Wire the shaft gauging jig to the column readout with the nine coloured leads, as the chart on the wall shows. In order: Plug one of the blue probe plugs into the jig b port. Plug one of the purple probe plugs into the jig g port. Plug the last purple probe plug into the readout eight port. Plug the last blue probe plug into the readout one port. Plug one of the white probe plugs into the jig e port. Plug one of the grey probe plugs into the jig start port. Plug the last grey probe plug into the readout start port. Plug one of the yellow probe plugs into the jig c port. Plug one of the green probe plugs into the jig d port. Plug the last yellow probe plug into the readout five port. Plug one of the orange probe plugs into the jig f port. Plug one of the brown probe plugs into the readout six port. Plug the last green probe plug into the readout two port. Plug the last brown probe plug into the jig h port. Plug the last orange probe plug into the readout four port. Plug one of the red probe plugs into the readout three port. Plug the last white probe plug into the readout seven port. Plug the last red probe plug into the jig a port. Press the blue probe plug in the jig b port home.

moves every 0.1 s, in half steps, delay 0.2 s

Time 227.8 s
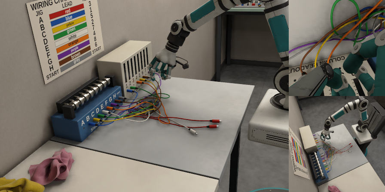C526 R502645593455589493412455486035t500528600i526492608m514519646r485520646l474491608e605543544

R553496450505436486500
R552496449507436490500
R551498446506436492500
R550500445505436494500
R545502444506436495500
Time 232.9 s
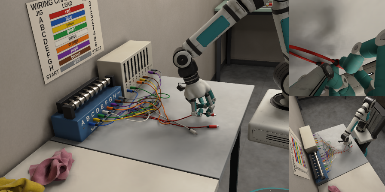C526 R546655527532594487587465465018t500528600i526492608m511504639r489505640l474491608e612540529

R476458545507558508500
R476462545508556506500
R473466545508556506500
R473470545506558505500
R472474547506558502500
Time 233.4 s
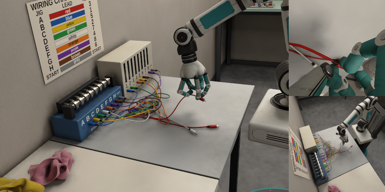C526 R538643538515597480558475423018t500528600i526492608m511504640r489505640l474491608e619539530

R472478547506558502500
R472480547506558502500
R473482545504558501500
R472484544503558500500
R470488545502558501500
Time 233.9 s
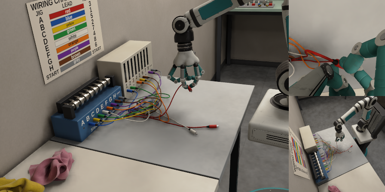C526 R530637551502598480509480402018t500528600i526492608m511504640r489505640l474491608e618539532

R470492545502558501500
R469494544500558500500
R467496543499558502500
R469496544499558502500
R468500541498558503500
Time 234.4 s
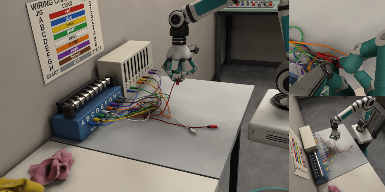C526 R520634563492598483456481412018t500528600i526492608m511504640r489506640l474491608e613540535

R467502540498558503500
R467506540498558506500
R465508539497558508500
R466512537497558508500
R465514539498558509500
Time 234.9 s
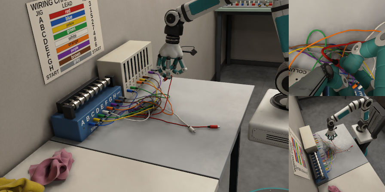C526 R510636574480597488417477449018t500528600i526492608m511504640r489506640l474491608e608542538

R464516538500558510500
R462518536499558512500
R462522534500558513500
R462526534502556514500
R459530534503556515500
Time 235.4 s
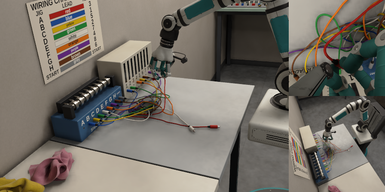C526 R499640585468595500405468500018t500528600i526492608m511504640r489506640l474491608e602543541

R457536533505554516500
R456540532505544516500
R460540530506532515500
R466534524506518512500
R477524517506506509500
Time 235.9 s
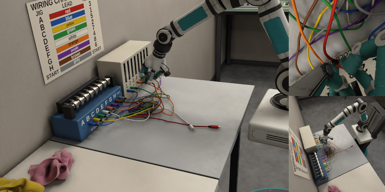C526 R487650595461590520420456541018t500528600i526492608m511504640r489506640l474491608e593548544

R490512510
R500502503502500504500
R503498500
hold
hold
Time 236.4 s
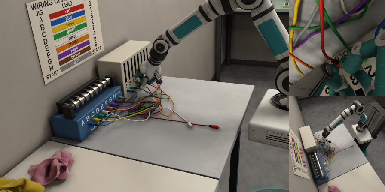C526 R482655598457587525425450543018t500528600i526492608m511504640r489506640l474491608e590549545

R502498501
hold
R500498503
R498498503500502500500
R496498505
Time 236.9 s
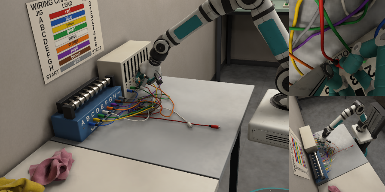C526 R482655598457587525425450543018t500528600i526492608m511504640r489506640l474491608e589549546

R495498504
R495498504
R495498504
R496496505502500501500
R496496505503498502500
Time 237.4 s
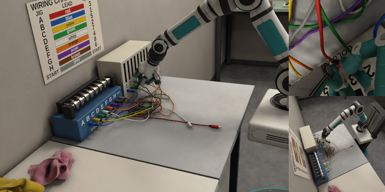C526 R480655599457587525425450544018t500528600i526492608m511504640r489505640l474491608e588550546

R495494504501498506500
R495494504498498509500
R495494506493498512500
R494496508489498514500
R490494510488500516500
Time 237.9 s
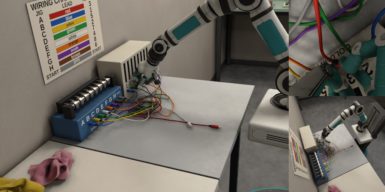C526 R479655599452585523427447544017t500528600i526492608m511502638r489503639l474491608e588550547

R490494510489502517500
R490496510497502513500
R492496507509500504500
R491496506520500497500
R491496506524500495500
